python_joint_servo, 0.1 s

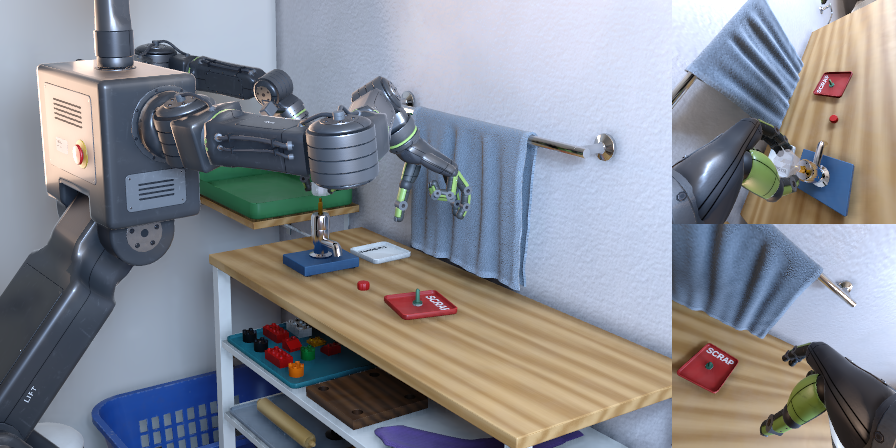R joints 106 82 -99 129 -118 79 -111, 419 -351 223, -1 1 -100, 94 -33 -1, 93, tips 15 -7 124, 24 101 125, 7 101 126, -10 40 66, -22 39 60. L joints 94 40 -98 107 77 -50 23, 489 63 177, 1 1 -100, -66 75 0, 35, tips 15 -20 124, 24 -69 125, 7 -70 125, -10 -42 56, -22 -42 51. Torso joints 377. Base. Camera -692 -1605 681, 57 78 -28, 81 -59 0
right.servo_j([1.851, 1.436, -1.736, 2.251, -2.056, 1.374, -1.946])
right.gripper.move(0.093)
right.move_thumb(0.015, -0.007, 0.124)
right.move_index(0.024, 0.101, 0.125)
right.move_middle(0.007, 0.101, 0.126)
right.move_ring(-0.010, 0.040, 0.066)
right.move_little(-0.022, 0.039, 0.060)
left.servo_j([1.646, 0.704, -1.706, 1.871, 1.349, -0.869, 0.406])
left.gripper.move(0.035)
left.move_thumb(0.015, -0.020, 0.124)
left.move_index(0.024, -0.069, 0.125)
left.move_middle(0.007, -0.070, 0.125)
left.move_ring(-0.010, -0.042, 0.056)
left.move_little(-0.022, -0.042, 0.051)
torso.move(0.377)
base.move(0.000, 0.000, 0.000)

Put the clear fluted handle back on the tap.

right.gripper.move(0.092)
right.move_ring(-0.010, 0.040, 0.065)
right.move_little(-0.021, 0.039, 0.060)
left.servo_j([1.643, 0.706, -1.707, 1.873, 1.344, -0.868, 0.410])
left.gripper.move(0.020)
left.move_thumb(0.016, -0.037, 0.120)
left.move_index(0.023, -0.062, 0.124)
left.move_middle(0.006, -0.060, 0.122)
left.move_little(-0.021, -0.041, 0.051)
